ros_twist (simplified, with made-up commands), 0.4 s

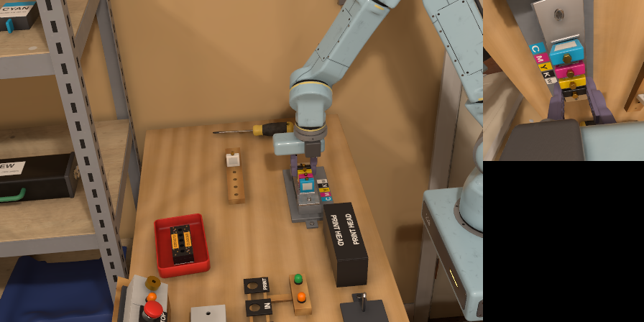R 436 -104 918, 1 0 -100, 100 0 1, 28. Base. Camera 592 1047 1755, -1 -82 -57, -100 5 -7

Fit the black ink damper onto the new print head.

twist: {linear: {x: 0.000, y: 0.000, z: 0.000}, angular: {x: -0.01, y: 0.01, z: 0.01}}
gripper: {position: 0.041}
cmd_vel: {linear: {x: 0.000, y: 0.000}, angular: {z: 0.000}}
